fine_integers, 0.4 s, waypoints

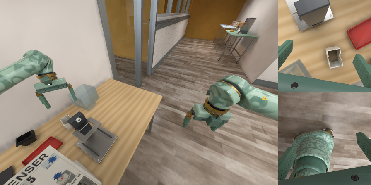R 421 -221 223, 0 0 -100, 0 -100 0, 110. L 445 467 248, -26 -19 -95, -58 81 0, 110. Base. Camera 170 12 610, 75 11 -66, 15 -99 0
42069,-22073,22340,-31410,9,18,11000,44471,46724,24844,8650,-26911,1412,11000,0,0,0

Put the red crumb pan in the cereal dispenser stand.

42082,-22068,22335,-31413,8,13,11000,37369,51850,16904,2232,-27470,461,11000,2,4,6
